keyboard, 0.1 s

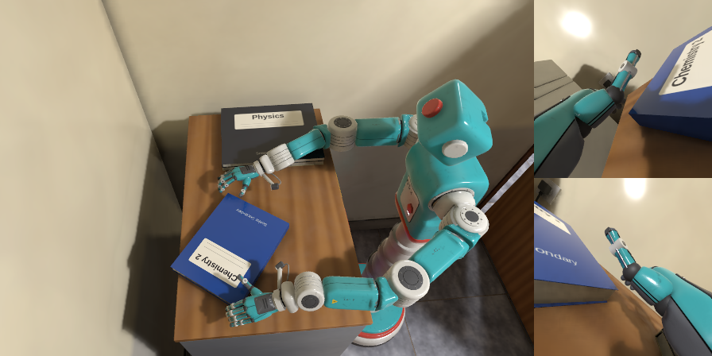R -98 803 543, -50 78 -37, -81 -57 -11, 13, tips 70 41 41, 14 64 82, 3 65 83, -8 65 80, -20 72 66. L -60 802 234, -56 82 5, 78 51 36, 11, tips 70 -41 41, 14 -62 82, 3 -62 83, -8 -62 80, -20 -72 66. Camera 824, 0 81 59, 100 0 0

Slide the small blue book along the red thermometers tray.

R> a2 f8 s2 L> a3 f8 w2
